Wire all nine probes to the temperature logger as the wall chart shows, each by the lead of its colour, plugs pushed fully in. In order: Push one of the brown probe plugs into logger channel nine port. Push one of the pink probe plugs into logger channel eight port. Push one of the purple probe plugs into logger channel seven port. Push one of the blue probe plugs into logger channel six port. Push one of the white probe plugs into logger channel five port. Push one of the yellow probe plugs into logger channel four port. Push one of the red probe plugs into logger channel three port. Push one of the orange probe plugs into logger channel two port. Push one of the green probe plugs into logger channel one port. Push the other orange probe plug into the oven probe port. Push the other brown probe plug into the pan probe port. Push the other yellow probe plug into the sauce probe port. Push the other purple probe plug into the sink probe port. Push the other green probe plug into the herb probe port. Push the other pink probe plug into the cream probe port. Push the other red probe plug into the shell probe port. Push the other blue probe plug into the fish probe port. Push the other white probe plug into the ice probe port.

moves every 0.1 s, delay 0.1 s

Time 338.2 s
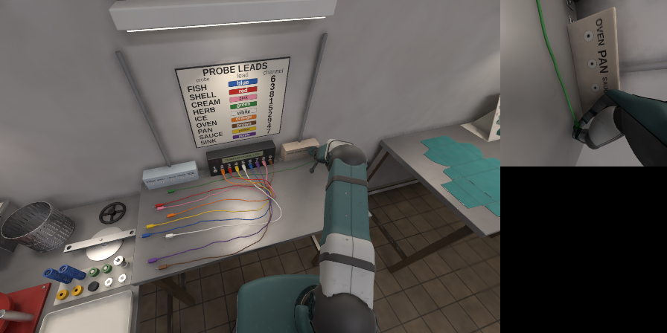C549 R596700443555580524458501591000t515537624i516558626m506544568e565598341 E500548

R502494496m500500497
R501484494
R493473492499498499500t504528487i506467484m500500497
R484468488498495498500t503521491i505474488m500500497
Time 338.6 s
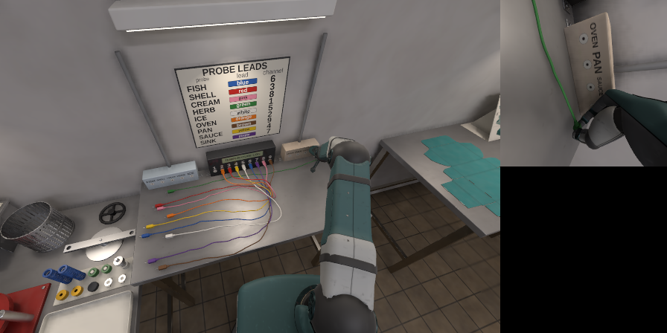C549 R595695441555580524458502591000t515537624i516558626m506544565e565594339 E500548

R476467486497493497500t502516494i503480492
R470467485496491496500t503519492i505476490m500501499
R466467484496491496500t503524490i505474488
R464467483495490496500t504527488i506471486
